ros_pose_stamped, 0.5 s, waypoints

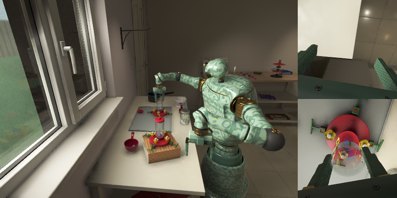R 471 -364 950, 0 1 -100, -100 -4 0, 56. L 459 381 934, 6 11 -99, -90 44 0, 110. Base. Camera 826 1015 1525, -17 -91 -37, -98 20 -4
right_pose: {position: {x: 0.4713, y: -0.3645, z: 0.9502}, orientation: {x: -0.722, y: 0.692, z: 0.001, w: 0.003}}
right_gripper: {position: 0.0559}
left_pose: {position: {x: 0.4593, y: 0.3807, z: 0.9343}, orientation: {x: -0.526, y: 0.848, z: 0.032, w: 0.056}}
left_gripper: {position: 0.1096}
base: {forward: 0.0000, left: 0.0000, turn_left: 0.000}

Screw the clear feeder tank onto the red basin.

right_pose: {position: {x: 0.4713, y: -0.3645, z: 0.9442}, orientation: {x: -0.254, y: 0.967, z: 0.002, w: 0.001}}
right_gripper: {position: 0.0460}
left_pose: {position: {x: 0.4604, y: 0.3810, z: 0.9345}, orientation: {x: -0.526, y: 0.848, z: 0.033, w: 0.056}}
base: {forward: 0.0003, left: 0.0002, turn_left: 0.000}
